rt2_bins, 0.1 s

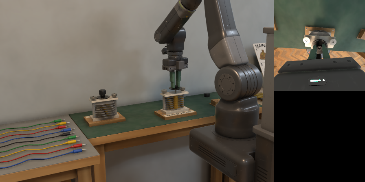R 467 12 142, 0 0 -100, 16 -99 0, 18. Base. Camera -826 749 494, 89 -38 -25, -40 -92 -3

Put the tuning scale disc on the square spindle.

0 128 128 124 128 128 128 255 128 128 128
